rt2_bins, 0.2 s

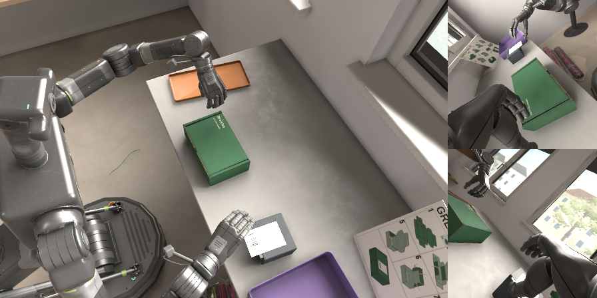R 502 -317 890, 62 25 -74, 62 43 66, 65, tips 15 7 125, 21 87 125, 4 87 125, -13 88 122, -27 89 109. L 602 119 897, 0 0 -100, -9 100 0, 40, tips 13 7 122, 21 -49 123, 4 -47 124, -12 -51 119, -28 -57 109. Base. Camera 350 -543 1817, 21 45 -87, 91 -41 1

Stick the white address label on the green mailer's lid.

0 110 97 125 146 114 100 81 128 128 128 128 128 128 128 128 128 128 128 128 128 128 128 128 128 128 128 128 128 148 128 128 128 128 128 128 128 128 128 128 128 128 128 128 128 128 128 128
